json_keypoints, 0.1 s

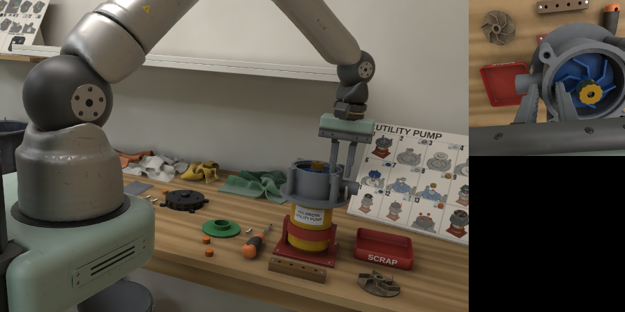R 535 -263 210, 0 1 -100, -17 99 1, 22. Base. Camera -325 -480 448, 84 48 -25, 51 -86 7
{"arm": {"points": [534.7, -264.5, 329.6, 538.0, -283.8, 209.3, 531.0, -242.5, 209.8]}, "base": [0.0, 0.0, 0.000]}

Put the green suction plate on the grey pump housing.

{"arm": {"points": [534.7, -264.5, 337.2, 538.0, -283.8, 216.9, 531.0, -242.5, 217.4]}, "base": [0.0, 0.1, 0.000]}
